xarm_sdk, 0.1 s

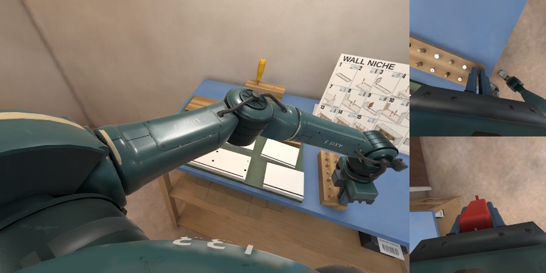R 335 -720 1070, 8 -18 -98, -90 -43 1, 42. L 538 -118 847, 9 -18 -98, -90 -43 -1, 6. Base. Head 37 44. Camera 95 48 1344, 57 43 -70, 60 -80 0
right.set_servo_cartesian([334.8, -720.5, 1069.7, 179.3, -11.4, -64.1])
right.set_gripper_position(323)
left.set_servo_cartesian([537.7, -117.8, 846.6, -179.6, -11.6, -64.9])
left.set_gripper_position(48)
base.move(0.0, 0.0, 0.0)
head.move(36.6, 44.4)

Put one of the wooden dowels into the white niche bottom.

right.set_servo_cartesian([334.7, -720.1, 1070.9, 179.3, -11.4, -64.1])
right.set_gripper_position(246)
left.set_servo_cartesian([537.5, -117.5, 846.9, -179.6, -11.7, -64.9])
left.set_gripper_position(0)
base.move(0.0, 0.1, 0.0)
